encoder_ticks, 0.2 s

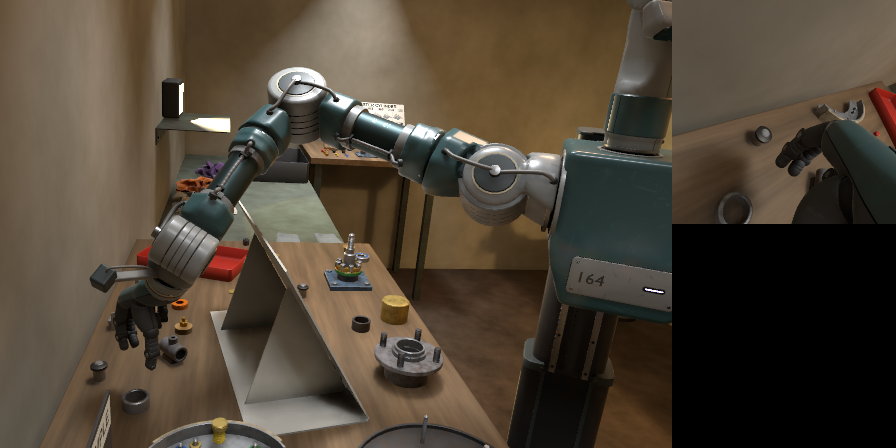R joints 31 107 -64 103 64 -75 128, 259 -639 92, 1 0 -100, -45 -90 0, 56, tips 15 11 125, 23 82 126, 6 82 125, -10 40 66, -21 39 60. Torso joints 738. Base. Camera 892 -132 555, -91 -30 -29, -34 94 8
2403,3271,1315,3215,2777,1193,3505,56,15,11,125,23,82,126,6,82,125,-10,40,66,-21,39,60,738,0,0,2048

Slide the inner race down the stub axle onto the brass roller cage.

2391,3228,1305,3182,2775,1182,3555,56,15,11,125,23,82,125,6,83,125,-11,40,66,-21,39,59,738,0,0,2048
